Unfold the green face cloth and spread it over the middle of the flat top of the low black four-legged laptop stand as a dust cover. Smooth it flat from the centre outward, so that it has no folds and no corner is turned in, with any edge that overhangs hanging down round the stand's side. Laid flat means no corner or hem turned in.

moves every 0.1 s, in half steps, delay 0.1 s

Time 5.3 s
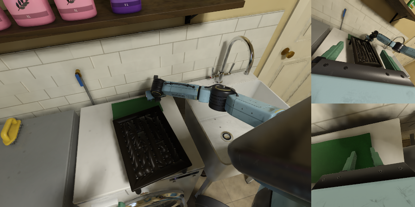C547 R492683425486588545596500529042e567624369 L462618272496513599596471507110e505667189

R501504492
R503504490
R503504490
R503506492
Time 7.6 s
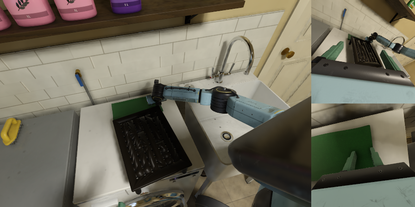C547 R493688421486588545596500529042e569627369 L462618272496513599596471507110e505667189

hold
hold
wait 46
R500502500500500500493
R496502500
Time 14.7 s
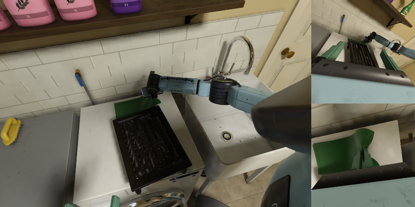C547 R488670419486588545596500529008e564611367 L462600272496513599596471507110e503652190

R500464500e500462500 L500464500e502462500
R500462500e500462500 L500464500e502462500
R500462500e500462500 L500464500e502462500
R500470500e498464498 L500470500e508464499
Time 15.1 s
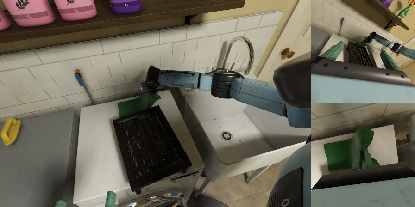C547 R488662419486588545596500529008e564602367 L462592272496513599596471507110e503643190

R500484500e496476496 L500484500e510476497
R500496500
hold
hold
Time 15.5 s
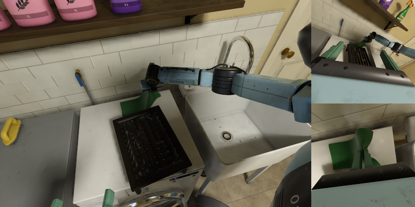C547 R488659419486588545596500529008e563597366 L462589272496513599596471507110e505638189

R500498500
hold
hold
R512474503500494500500
R527432509500488500500
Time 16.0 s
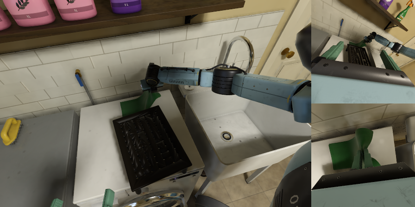C547 R488658419486588545596500530008e563597366 L462589272496513599596471507110e505638189

R539406512498484500500
R541400508498482500500
R542402501500486500500
R545404493
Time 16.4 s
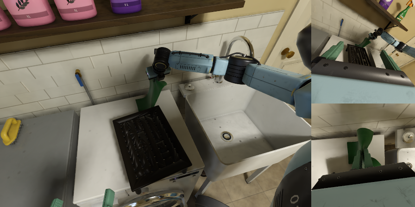C547 R497635421480588543591500542008e580590376 L462589272496513599596471507110e505638189

R546416481498498500500
R546430467
R542452446
R536474427
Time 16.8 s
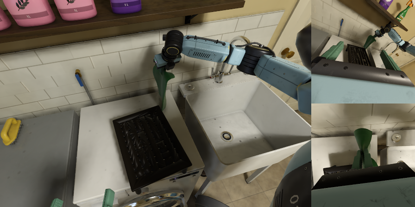C547 R506621416480588543591500542008e589585379 L462589272496513599596471507110e505638189

R533490417
R534498411
R534500409
R532500409
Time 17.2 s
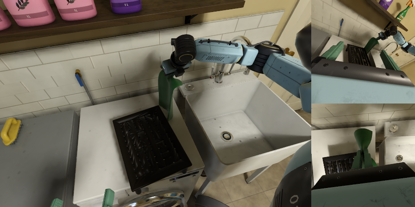C547 R514618397480588543590500543008e598584379 L462589272496513599596471507110e505638189

R523504414
R515510421
R493522433
R468534446
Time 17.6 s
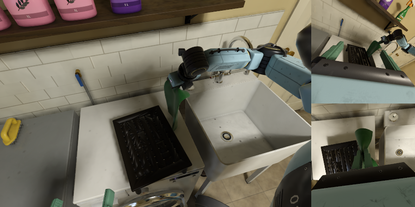C547 R519620380480588543591500542008e601585379 L462589272496513599596471507110e505638189

R446544456
R433550465 L498500500
R429552470
R427552472500498500500
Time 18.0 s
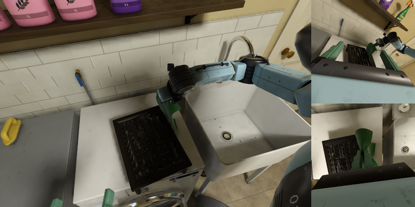C547 R507630371481588542591500542008e588593376 L462589272496513599596471507110e505638189

R427550470
R425550470
R425548470
R425544470
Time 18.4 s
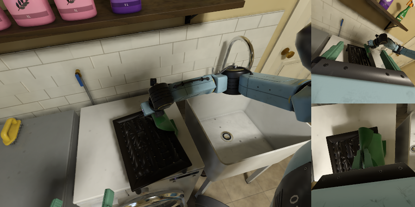C547 R489643363481589542591499542008e569601367 L462589272496513599596471507110e505638189

R427538472
R427532472
R429528472
R430522474502498502500
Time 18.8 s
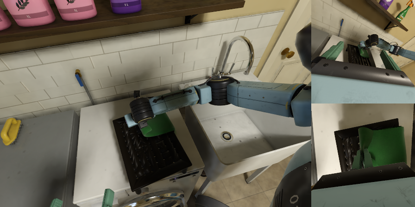C547 R473650356481589542591499542008e554603357 L462589272496513599596471507110e505638189

R432518475
R434518475
R444516478
R454512483
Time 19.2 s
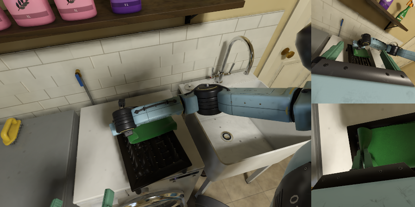C547 R460654351481588542590499543008e545603348 L462589272496513599596471507110e505638189

R471508491
R488502497
hold
hold
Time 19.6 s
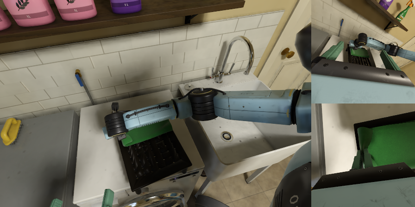C547 R455656349480588542590500543008e539601342 L462589272496513599596471507110e505638189

R500500500500500500515
R492500497
R483498492500500500538
R481496492
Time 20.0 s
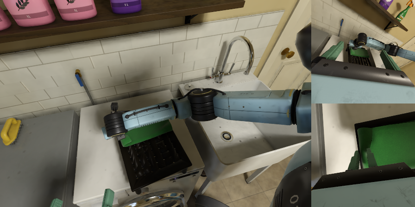C547 R453656349480588542590500543037e537600340 L462589272496513599596471507110e505638189

R483490492500500500512
R488470495
R498452498
R517456510506494505500
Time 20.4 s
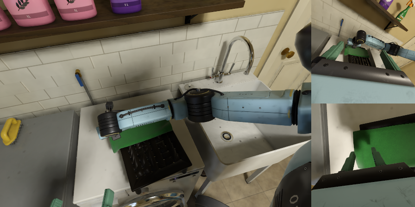C547 R451650347480588542590500543049e535597339 L462589272496513599596471507110e505638189

R540472520511488509500
R563490533515482512500
R574500542519478514500
R580506543521476514500
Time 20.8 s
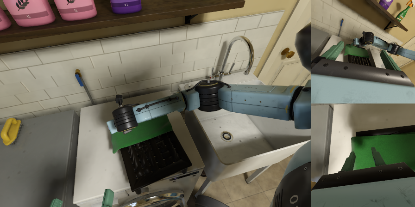C547 R461646353469582548585502552049e545600351 L462589272496513599596471507110e505638189

R582506541521474514500
R580504541521474514500
R580504541521476514500
R580504541521476514500
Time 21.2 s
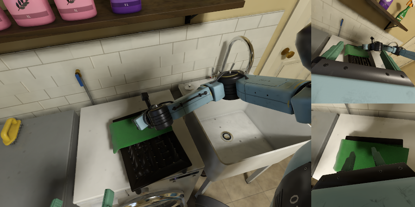C547 R478646363450569552573502568049e570603366 L462589272497513599596471507110e505638189

R578506539519478514500
R577518536509486509500
R573530534
R569538534
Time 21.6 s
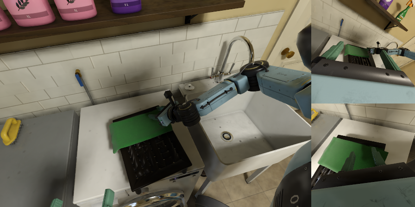C547 R498650372437559551564501577049e598598374 L462589272496513599596471507110e505638189

R565536533
R542522521
hold
hold
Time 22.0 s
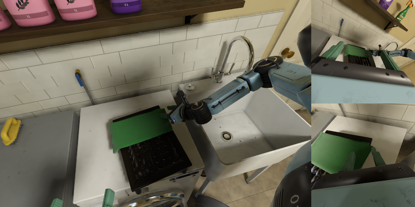C547 R507655377437559551564501577049e606596375 L462589272496513599596472507110e505638189

hold
R497506506502514500500
R495510512502526500500
R493512509500530498500e459524492
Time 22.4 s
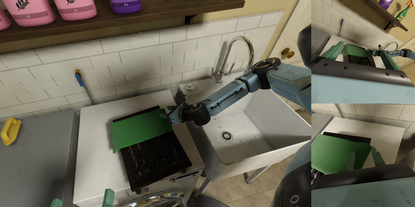C547 R506656377441558556569500572049e605598374 L462589272496513599596472507110e505638189

R495512512500530498500
R495510512500530500500
R495510510500528500500
R498506504502518500500
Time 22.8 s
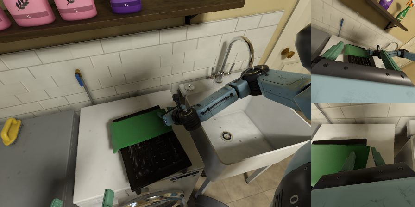C547 R505659380458559569585500553049e594605371 L462589272496513599596471507110e505638189

R500502502
hold
hold
hold
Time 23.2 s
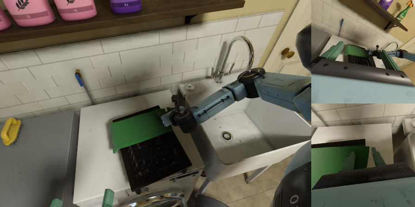C547 R505659380460558570587499550049e593605370 L462589272496513599596472507110e505638189

R498504500
R500508500
R500510500
R500508500
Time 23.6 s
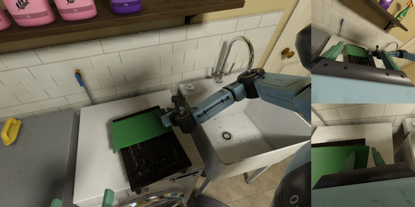C547 R505660380460558570587499550049e593606370 L462589272496513599596471507110e505638189

R500510500
R500500500
hold
hold
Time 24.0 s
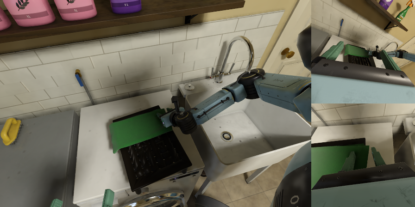C547 R505660380459558570587500550049e593606370 L462589272496513599596471507110e505638189

hold
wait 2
R498500500498500500496
R496500498500500500490
R494500497
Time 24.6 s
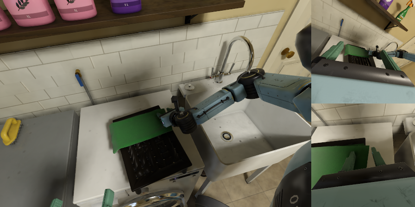C547 R505660380460559570587500550046e593606370 L462589272496513599596471507110e505638189

R494500497500500500495
R494500497
R494500497500500500492
R492498495
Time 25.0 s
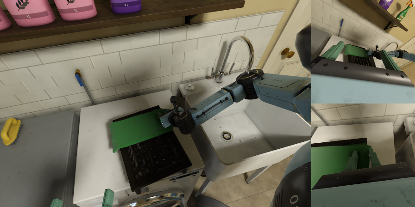C547 R503660380459558570587500550034e592606370 L462589272496513599596471507110e505638189

R492500495500500498490
R492500495
R492500495500500500493
R490500495
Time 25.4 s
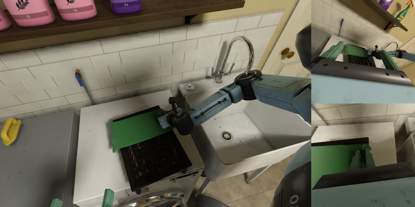C547 R502660378460559570587499550010e590607369 L462589272496513599596471507110e505638189

R490500497500500500495
R490500497500500500495
R492500495
hold
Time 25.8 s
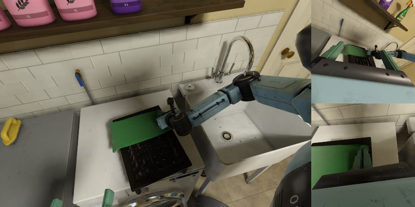C547 R500660378460559570587499550005e588608368 L462589272496513599596471507110e505638189

hold
hold
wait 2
R501480488500494500500
R505458476498490500500
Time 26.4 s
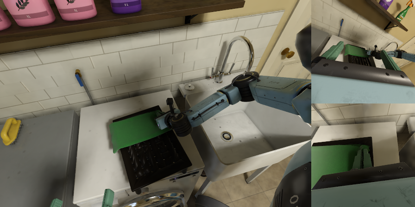C547 R500658376458558570586499552005e588607369 L462589272496513599596471507110e505638189

R507448475498488500500
R507452477500488500500
R503470486
R500490496500498500500
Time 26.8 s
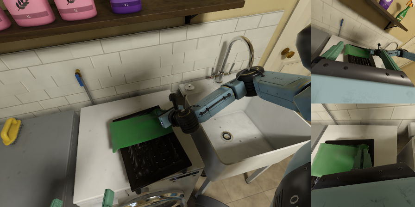C547 R501649372453559566582500558005e591603371 L462589272496513599596471507110e505638189

hold
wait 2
R500504502
R499522512500504500500
R495540524502510500500
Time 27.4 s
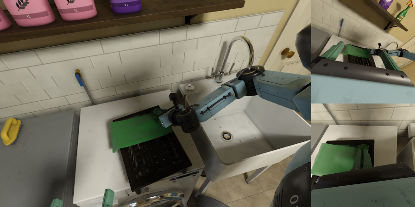C547 R501649372453559566581500558005e591603371 L462589272496513599596471507110e505638189

R495544530502512500500
R499540526500510500519
R508524521500506500500
R515508514500502500534
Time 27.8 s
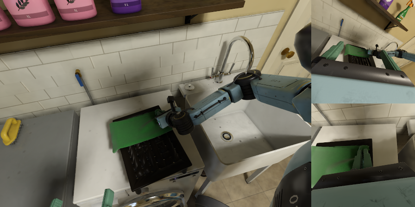C547 R500658378459558570586499551019e590607369 L462589272496513599596471507110e505638189

R517498512
R517494510500498500512
R510482505500488500500
R502472502498476500500
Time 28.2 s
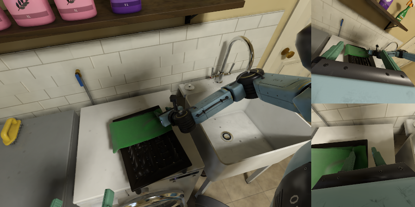C547 R504658380458558569585499552050e594604371 L462589272496513599596471507110e505638189

R498480502498468500500
R496494502500466500500
R494500499500464500500
R494498499500464500500
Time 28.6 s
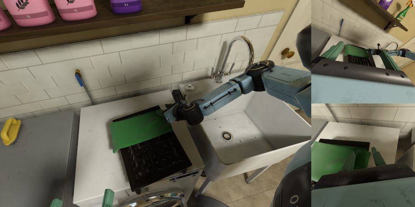C547 R503654380445559559573500569050e600599374 L462589272496513599596471507110e505638189

R496498500498464500500
R498500500498464500500
R498500500500464500500
R496500500500464500500
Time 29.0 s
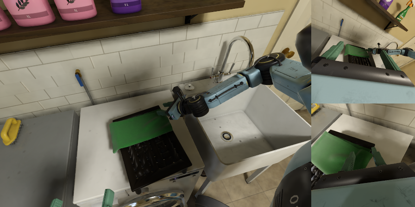C547 R502654380429559539548500588050e609591376 L462589272496513599596471507110e505638189

R496500500500464498500
R498500498500464498500
R500500498498464500500
R500498498498464500500
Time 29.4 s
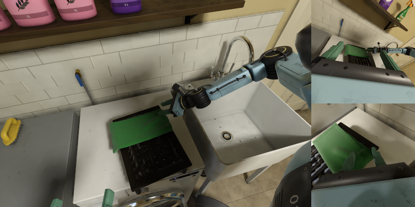C547 R501654380421559518522499597050e611586378 L462589272496513599596471507110e505638189

R498498498500464500500
R498498500500466500500
R500498500500480500500
R500498502500494500500
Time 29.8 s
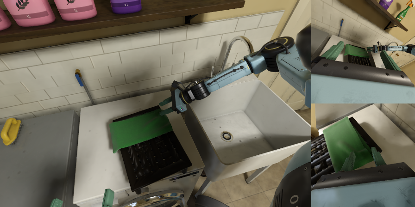C547 R501654379419559499498500600050e608579380 L462589272496513599596471507110e505638189

hold
hold
R498522500500502496500
R498538502499502492500
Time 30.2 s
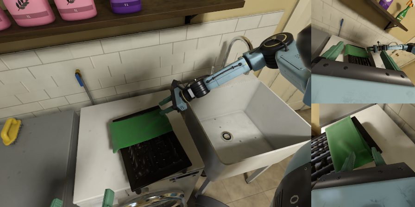C547 R501653380419559497496500600050e607578380 L462589272496513599596471507110e505638189

R498528502
R498506502500500498500
hold
hold
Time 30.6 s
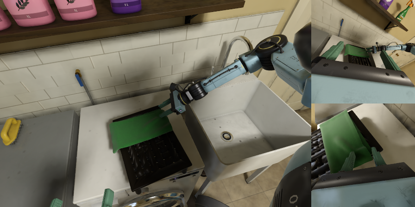C547 R500659380421562497497500600050e604579380 L462589272496513599596471507110e505638189

R500502498
R500504500
R500508500
R500510500
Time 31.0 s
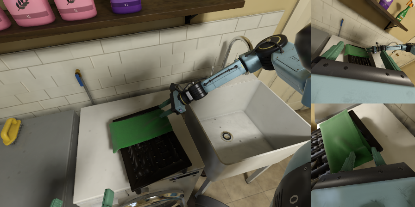C547 R501659380421562497496500600050e604579380 L462589272496513599596471507110e505638189

R500508500
R500508500
R500510500
R500498500
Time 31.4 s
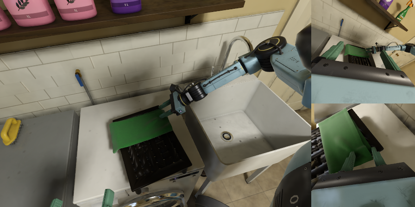C547 R500660380421561497496500600050e604581380 L462589272496513599596471507110e505638189

hold
hold
hold
hold
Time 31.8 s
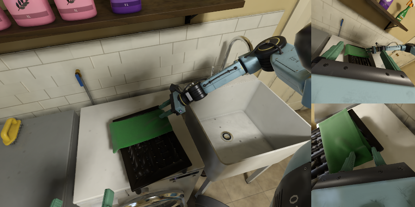C547 R500660380421562497496500600050e604580380 L462589272496513599596471507110e505638189

hold
R500500500500500500495
R502500500500500500490
R500500496
R501500492500500500490
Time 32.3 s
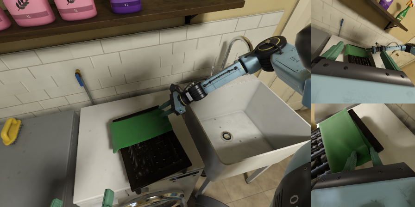C547 R501660380421562497497500600040e604580380 L462589272496513599596471507110e505638189

R499500488
R499498490502500500490
R499500488
R501500490500500500490
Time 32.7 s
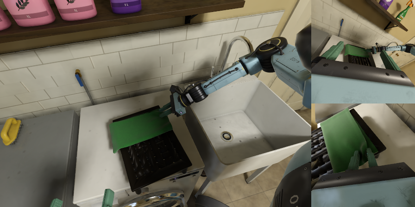C547 R501660377421562498497500600020e605582380 L462589272496513599596471507110e505638189

R501500488
R499500490500500500495
R499502488500500500495
R499502488
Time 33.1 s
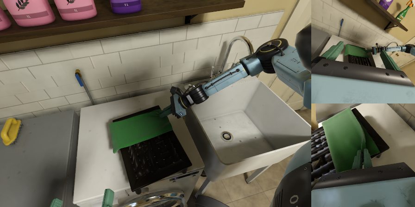C547 R501660375421562497497500600006e606583379 L462589272496513599596471507110e505638189

hold
hold
R500500500500500500490
hold
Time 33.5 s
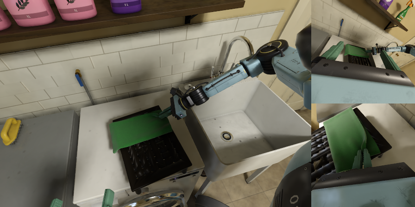C547 R501660374421562497497500600005e606583379 L462589272496513599596471507110e505638189

R502496498
R506466481
R508436461500498500500
R512430445
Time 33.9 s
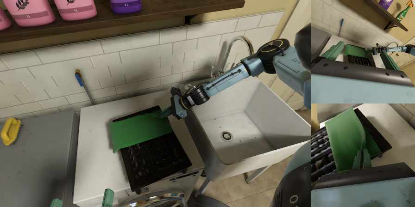C547 R502655371421562497496500600005e609579380 L462589272496513599596471507110e505638189

R517440433500496502500
R518454426
R518468422500496502500
R521488418500496502500
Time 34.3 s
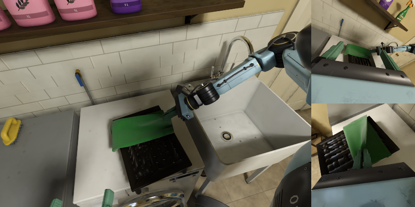C547 R505643358421561496494500600005e614577379 L462589272496513599596471507110e505638189

R521508418500496502500
R518526426500496502500
R515538435500496502500
R514544445500496502500
